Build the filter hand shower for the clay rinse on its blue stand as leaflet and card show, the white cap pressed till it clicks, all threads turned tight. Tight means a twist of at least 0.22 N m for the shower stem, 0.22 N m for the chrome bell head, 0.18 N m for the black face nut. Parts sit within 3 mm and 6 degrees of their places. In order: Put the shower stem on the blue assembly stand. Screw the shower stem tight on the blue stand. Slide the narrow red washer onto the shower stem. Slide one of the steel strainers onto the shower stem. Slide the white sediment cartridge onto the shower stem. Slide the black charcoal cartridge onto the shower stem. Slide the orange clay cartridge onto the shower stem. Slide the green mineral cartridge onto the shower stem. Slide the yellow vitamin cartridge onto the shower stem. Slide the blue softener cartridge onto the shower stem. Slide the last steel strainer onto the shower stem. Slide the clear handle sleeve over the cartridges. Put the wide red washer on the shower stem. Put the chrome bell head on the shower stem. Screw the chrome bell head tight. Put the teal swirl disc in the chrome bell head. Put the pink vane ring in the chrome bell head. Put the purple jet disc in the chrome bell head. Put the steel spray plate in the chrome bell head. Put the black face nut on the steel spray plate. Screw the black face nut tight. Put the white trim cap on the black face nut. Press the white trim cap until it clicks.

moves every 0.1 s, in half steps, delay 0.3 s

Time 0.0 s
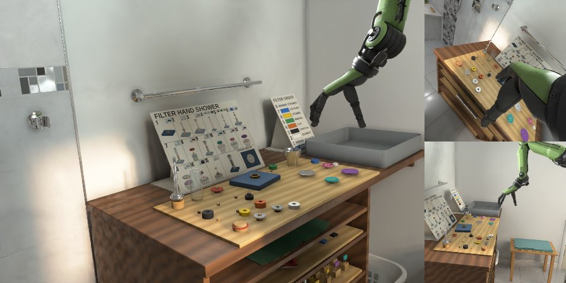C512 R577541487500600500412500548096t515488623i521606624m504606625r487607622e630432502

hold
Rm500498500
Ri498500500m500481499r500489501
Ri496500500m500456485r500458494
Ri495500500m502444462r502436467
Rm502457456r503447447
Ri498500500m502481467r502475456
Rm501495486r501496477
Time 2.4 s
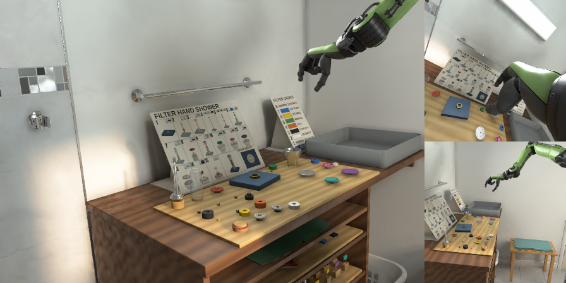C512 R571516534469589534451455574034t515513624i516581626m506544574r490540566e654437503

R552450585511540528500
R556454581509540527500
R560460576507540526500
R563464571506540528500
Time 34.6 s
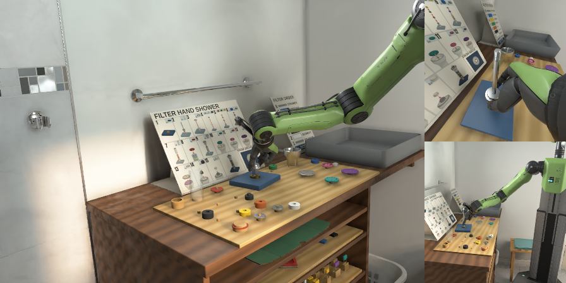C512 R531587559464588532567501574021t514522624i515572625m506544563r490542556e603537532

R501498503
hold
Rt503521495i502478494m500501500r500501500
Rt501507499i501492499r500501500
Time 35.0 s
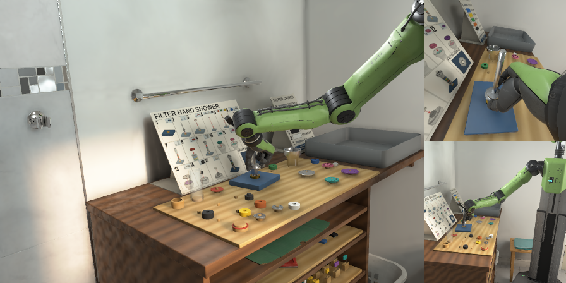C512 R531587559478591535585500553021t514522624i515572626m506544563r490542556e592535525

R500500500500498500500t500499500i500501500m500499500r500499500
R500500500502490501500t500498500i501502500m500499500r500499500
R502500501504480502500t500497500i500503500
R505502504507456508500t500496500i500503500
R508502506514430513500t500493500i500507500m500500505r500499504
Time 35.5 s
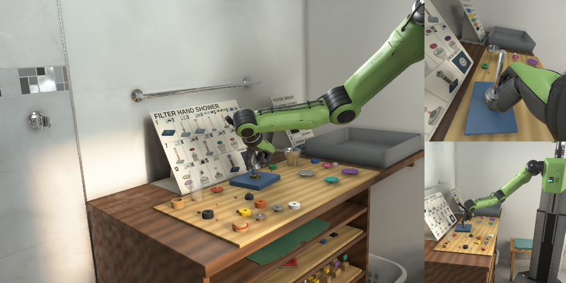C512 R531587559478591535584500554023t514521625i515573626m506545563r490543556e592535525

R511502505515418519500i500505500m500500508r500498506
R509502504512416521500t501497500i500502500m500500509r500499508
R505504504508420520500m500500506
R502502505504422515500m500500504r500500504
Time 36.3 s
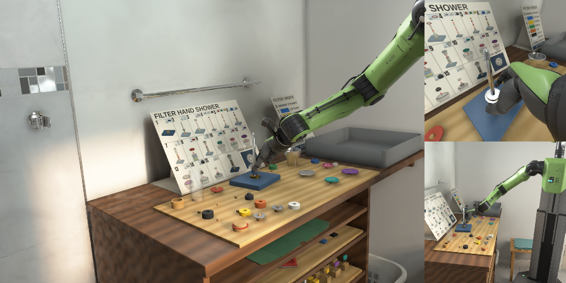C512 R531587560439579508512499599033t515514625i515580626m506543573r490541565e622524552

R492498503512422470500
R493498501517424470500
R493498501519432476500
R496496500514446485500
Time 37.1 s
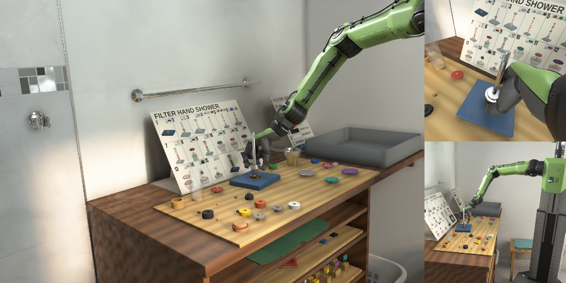C512 R531587560478593472421500561033t515514625i515580626m506543574r490540566e609488563

hold
hold
Rt500504500i500495500
Rt500505500
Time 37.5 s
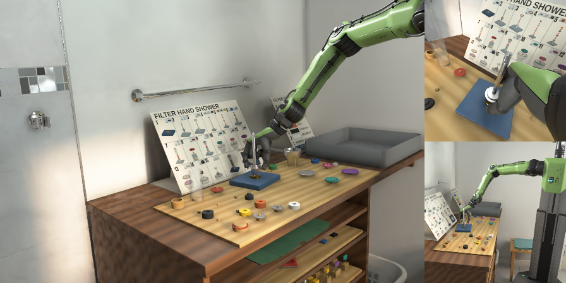C512 R531587560481594472418500557033t515514625i515580626m506543574r490540566e609487563

Ri500495500
Rt500504500i500494500
Rt500504500i500493500
Rt500504500i500493500
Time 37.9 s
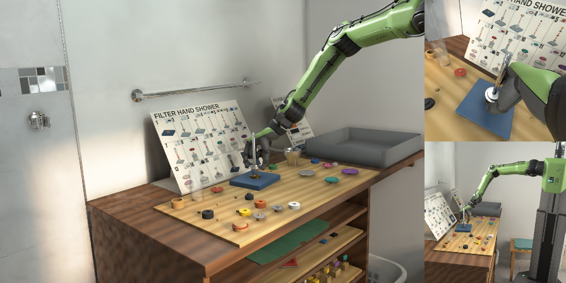C512 R530587560481594472418500557028t515517625i515576626m506543574r490540566e608487563

Rt500504499i500493498
Rt501515497i502483496m500500498r500500498
Rt502526493i504474491m500500497r500500497
Rt502529492i504471490m500500497
Rt502529492i504470490m500500497r500500497
R503500499499508502500t502529491i504471490m500500497r500500497
R503500499496520505500m500500497
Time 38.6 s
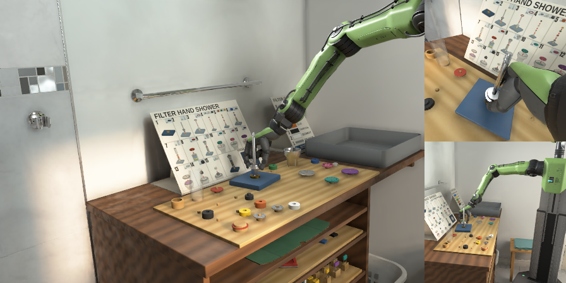C512 R530587560481594472418500557022t515520624i515571626m506543572r490540564e608487563

R505502498488544512500m500500497r500501497
R508502497480566522500
R510502498480578528500m500500497r500501497
R511502496485580531500
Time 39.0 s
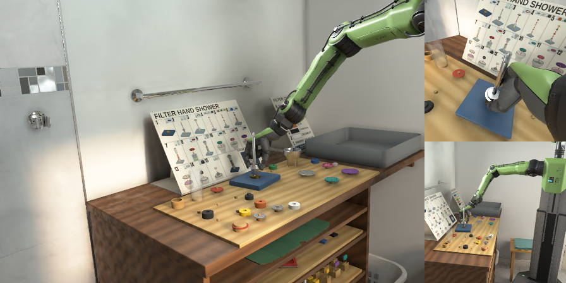C512 R530587560479594472420500560021t515521624i515571625m506544569r490540561e609488563

R507502495492580525500t504528492m500500497r500501498
R504500493497576516500
R500500491499574506500
R497498492499574497500m500501499r500501499
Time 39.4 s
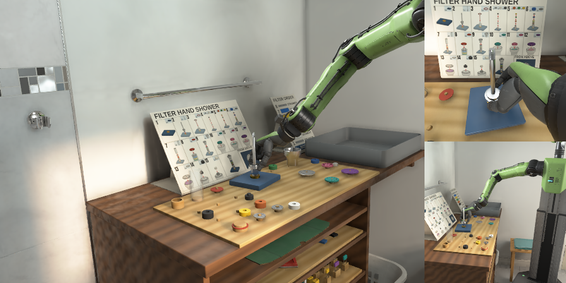C512 R531587560448583479463500593021t514521624i516571626m506544565r490542557e619501563

R495496493497578487500
R493496496494580481500
R491496496488582479500
R492496498486582480500
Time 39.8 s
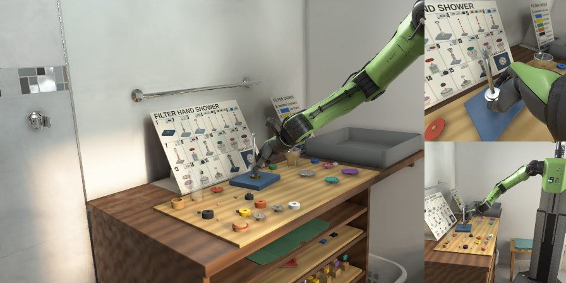C512 R531587559440579510516500599021t515521624i516571626m506544563r490543556e622526551

R492496498487572485500
R496496500491554491500
R497498501495530496500
Rt505527492
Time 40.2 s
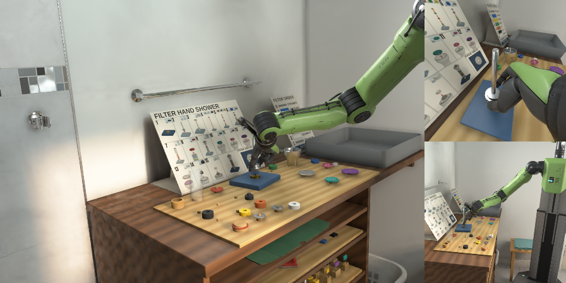C512 R531587559461587530562501578021t514522624i516571626m506544563r490543556e603537532

R499498502500502500500
hold
R499498502
Rt503521494i502477493
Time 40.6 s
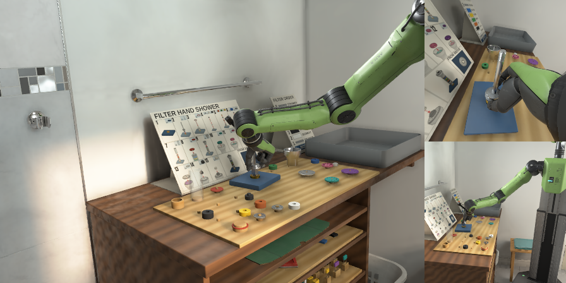C512 R531587559478591535585500553021t515522624i516571626m506544563r490543556e592535525

Rt501507499i500492499
R499498502502496501500t500499500i500501500
R499500502502490501500t500498500i501502500
R503500504504480502500t500496500i501502500
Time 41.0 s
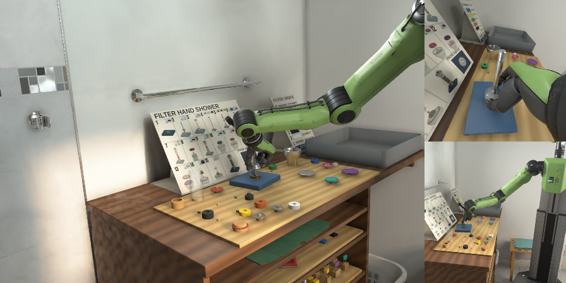C512 R531587558478591535585500553021t516522624i516572626m506544563r490543556e592535525

R504500506509454509500t499495500i500503500
R507502508514430513500t499493500i499506499m500499505r500498504
R509504509515418519500t500495500m500500506r500497506
R509502509512416521500i499503499m500500506r500497507
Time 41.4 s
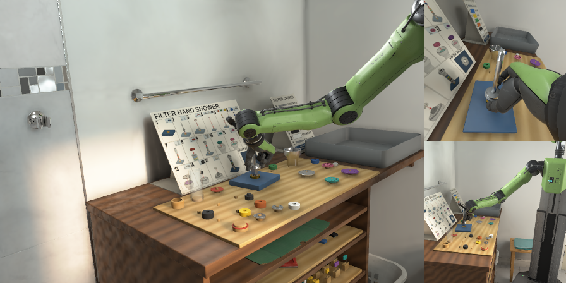C512 R531587558475590534581500559025t516520624i516575626m506544563r490543556e594536526

R506502505508420520500i499500500m500500506r500499506
R503502504504422515500t500501500m500500505r500500505
R499502506501424507500t500501500m500500504
R496500507499426497500m500500502
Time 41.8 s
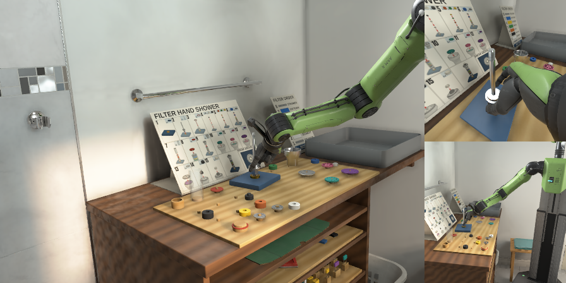C512 R531587560448583522539500592034t515513624i515581625m506544568r490540561e616533543

R496500507503424486500
R496500505507422477500
R494498504514422471500
R493496501519424471500
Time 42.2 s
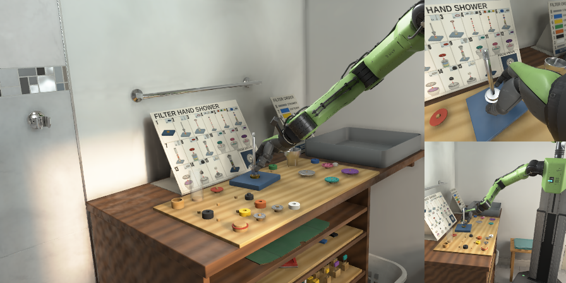C512 R531587560440579491485499599033t515514624i515580625m506544574r490540566e623512559

R493496501518432478500
R496498500512446486500
R498498499505470494500
R500498500504490497500
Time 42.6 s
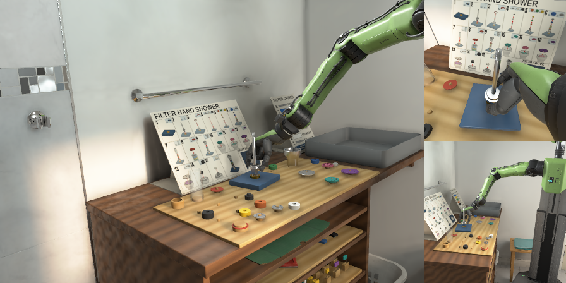C512 R531587560463589473440499580033t515514624i515580625m506544574r490540566e613491564

hold
R500498500500500500500
R500500500
R500500500
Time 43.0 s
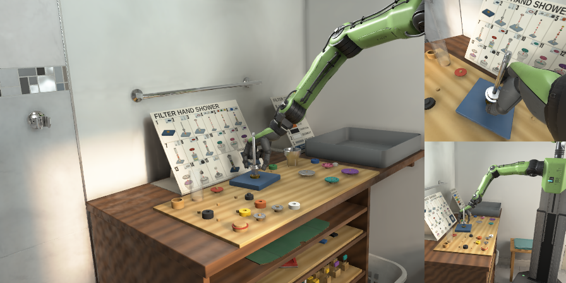C512 R531587560480594471418500557033t515514624i515580625m506544574r490540566e609488563

Rt500504500i500496500
Rt500505500i500495500
Ri500495500
Rt499504500i500495500
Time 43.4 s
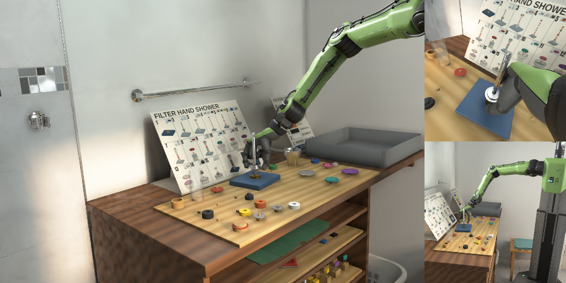C512 R531587560480594471417500557033t515514624i515580625m506544574r490540566e609488563

Rt499504500i500495500
Ri500495500
Rt501504499i501495499
Rt501514497i502485497m500500498r500500498
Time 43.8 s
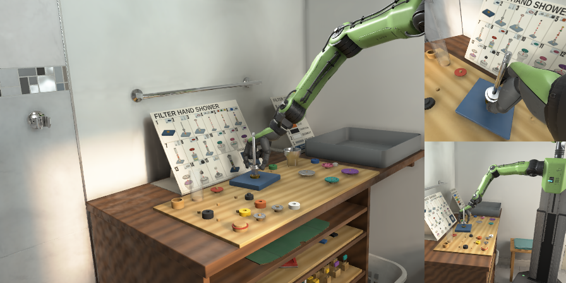C512 R531587560480594471418500557025t515519624i515575625m506544574r490540566e609488563

Rt502525494i503475493m500500497r500500497
Rt502528492i503473491m500500497
Rt502529492i504472491m500500497r500500497
R501500498499508502500m500500497r500500497
R503500499496522505500m500500497
R504502500488546512500m500500497r500501497
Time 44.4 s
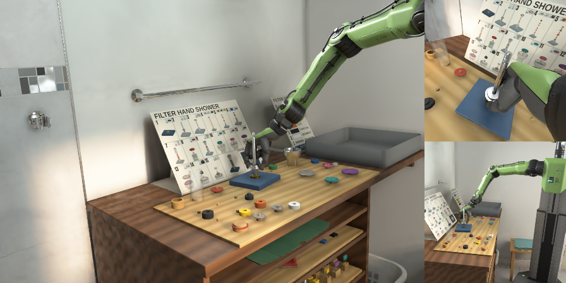C512 R530587560480594471418500557021t515521624i514571625m507544571r490540563e609488563

R507502499481566520500
R510502498482578527500t504529491m500500497r500501497
R509502495486580529500
R505502494490578524500m500500497r500501498
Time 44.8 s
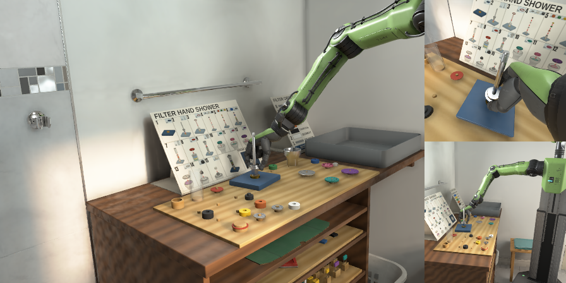C512 R531587560472592471428500569021t514521624i515571625m507544568r490540560e611490563

R502502492497576516500
R499500493499576506500
R496498494499574497500m500501499r500501499
R494496495497576487500
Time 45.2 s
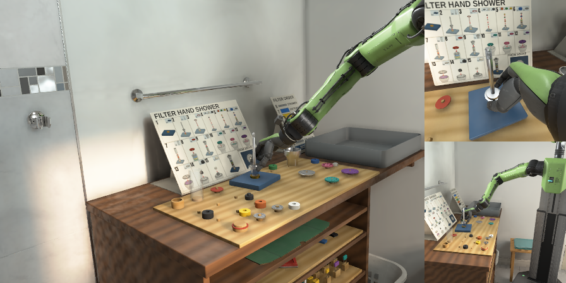C512 R531587560443581486475500597021t515522624i515571625m507544565r490542557e622508561

R493496496494580481500
R492496498488584479500
R492496498487582480500
R494496499487570485500
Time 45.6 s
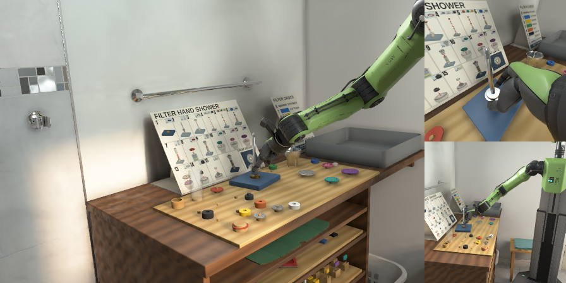C512 R531587559444581517529500596021t514522624i515572625m507545563r490543556e619531546

R496496500491556491500
R499498502495532496500
Rt505527492
R501498503500502500500
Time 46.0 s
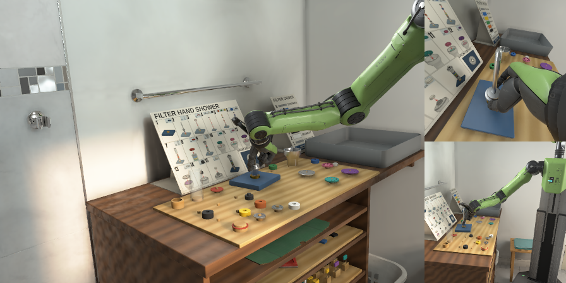C512 R531587559471589534576500565021t514523624i515572625m507545563r490543556e598537529

hold
hold
Rt502521495i502478494
R500498504502496501500t501507499i501492499
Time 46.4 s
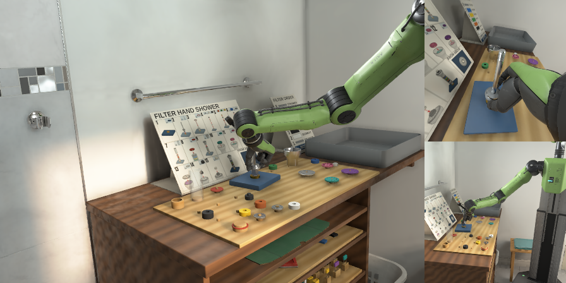C512 R531587558478591535584500554021t515522624i515572625m507545563r490543556e592536525

R500498504502490501500t500499500i500501500
R501500503503480504500t500498500i501502500
R504500506509456509500t500497500i501503500
R507502508514432513500t500496500i501503500
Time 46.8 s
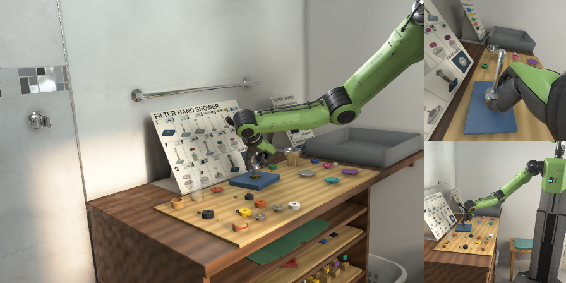C512 R531587558478591535585500553021t516522624i515572625m507545563r490543556e592536525

R510502507514418518500t500493500i500506500m500499505r500498504
R508502506512418521500t499495500i499504500m500499506r500499505
R505502504508420520500m500500507r500499505
R502502505504422515500m500500506r500499506
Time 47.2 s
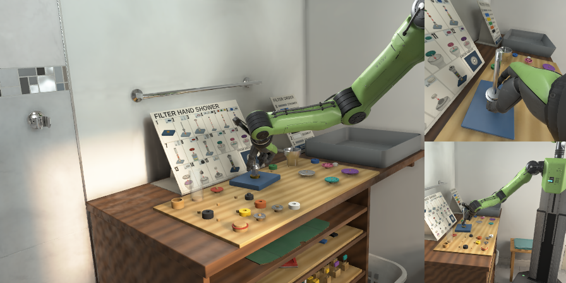C512 R531587559463587531565500576027t516518624i516576626m507545563r490543556e604537533

R501502507501426507500m500500505
R500502509499428497500r500499504
R496500507502426487500m500500502
R496500505506424478500
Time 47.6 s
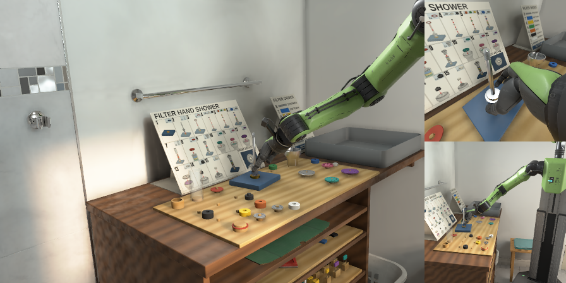C512 R531587560440579508513499599033t515514624i515580626m507544570r490541562e622525552

R494498504511422472500
R493498501516424472500
R491496500516432477500
R496496500514446485500
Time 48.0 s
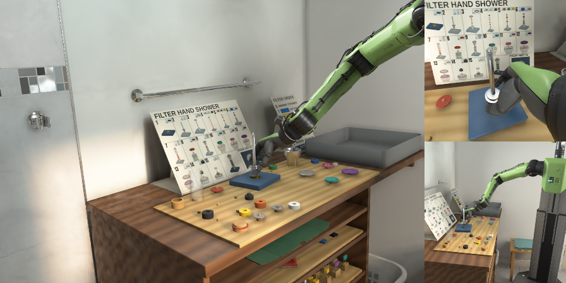C512 R531587560449584479460499592034t515513624i515580626m507544574r490540566e619501563

R497498501508470493500
hold
hold
R500500500500500500500
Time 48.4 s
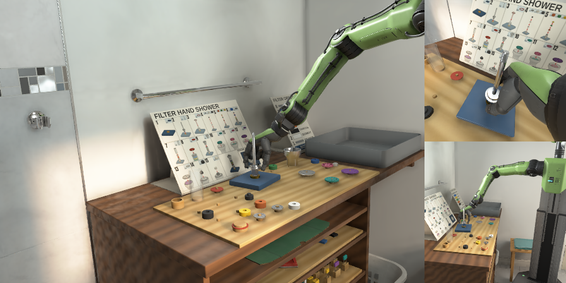C512 R530587560477593471422500562034t515513624i515580626m507544574r490540566e610489563

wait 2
Rt500504500i500496500
Rt500505500i500495500
Rt500505500i500495500
Rt500504500i500494500
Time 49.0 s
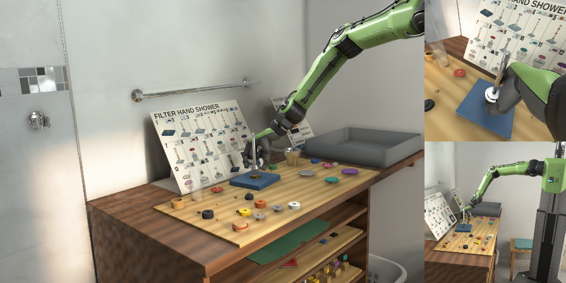C512 R531587560479593471419500558033t515513624i515580626m507544574r490540566e610489563

Rt500504500i500494500
Rt500504500i500494500
Rt499500500i500497500
Rt500510498i501488497m500500499r500500499
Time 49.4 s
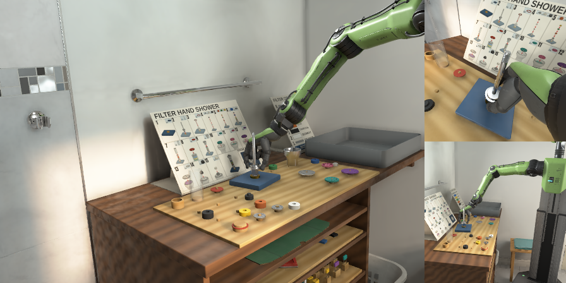C512 R531587560479593471419500559025t515519624i515574626m507544574r490540566e610489563

Rt501521495i503478494m500500497r500500497
Rt502529492i504471490
R501498498500502500500m500500497r500500497
R501498498497508501500t503529491i505470490m500500497r500500497
R503500499496520505500m500500497
R505502498489544513500m500500497r500501497
R508500497482566522500
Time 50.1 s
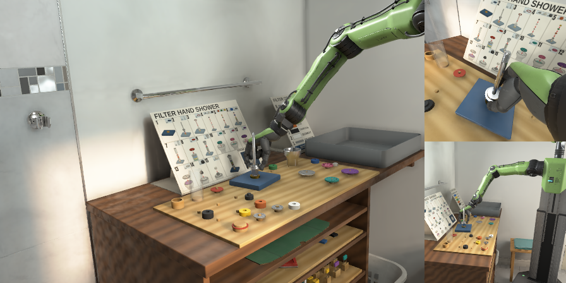C512 R530587560479593471419500559021t515521624i514571625m507544571r490540563e610489563

R509500495482578527500t505528492m500500497r500501497
R507502495486580529500
R504502493493578523500
R500500491497576514500t505528491m500501497r500501498
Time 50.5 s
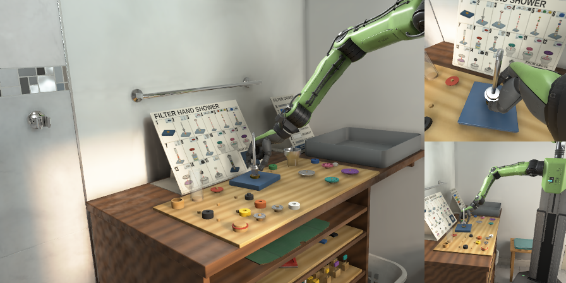C512 R531587560463589472439500580021t513522624i519571626m507544567r490541559e614493564

R495498491500574504500
R495496493500574496500
R491494496497578487500
R490494497494582481500t506528492r500501500
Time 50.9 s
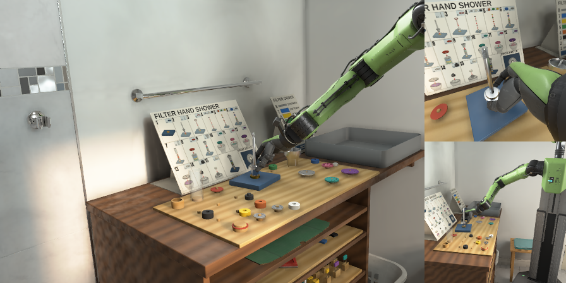C512 R532588560440580491485500599021t515522624i519571626m507544565r490542557e624516558

R490494497488582479500
R489494499487582480500
R491494500487570485500
R495496502491556491500t508527492
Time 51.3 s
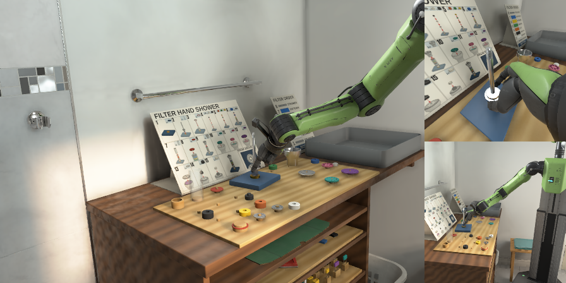C512 R531588559448583521539501592021t514522624i519571626m507545563r490543556e613535540

R496496503497532496500
hold
hold
R497498505502498501500t505521495i500475492
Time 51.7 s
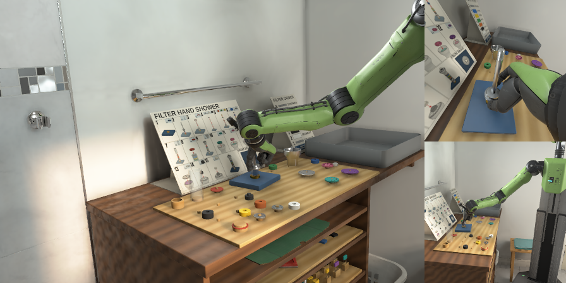C512 R531588558477591535583500556021t515523624i519572626m507545563r490543556e593536525

R497498505502496501500t502507499i499492499
R499498506502490501500t500499500i501501500
R499498506503480504500t500498500i502502500
R503500508509454509500t500497500i502503500
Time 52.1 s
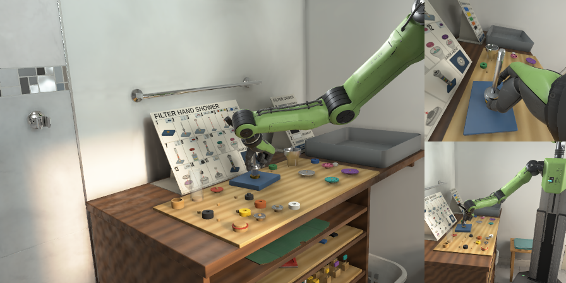C512 R531588558479591535586500551021t516522624i519572626m507545563r490543556e591535524

R507502508514430513500t500496500i501503500
R510502507515418519500t499493500i498506499m500499505r500498504
R508502506513416520500t499495500i496504499m500499506r500497506
R505502504508418520500m499500507r500497507
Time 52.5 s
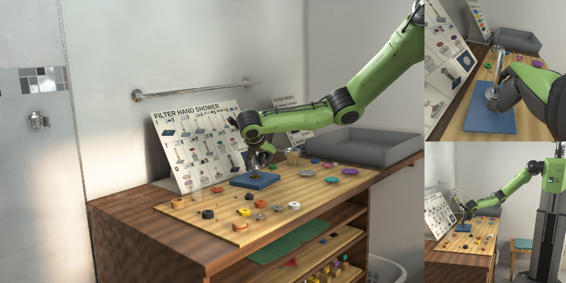C512 R530587559471589534576500565025t516520624i520575626m507545563r490543556e598537528

R504502506504422515500m499500506r500499506
R501502507501424507500i499500500m500500505r500500504
R499502506499426497500m500499504r500500503
R497500505501424489500
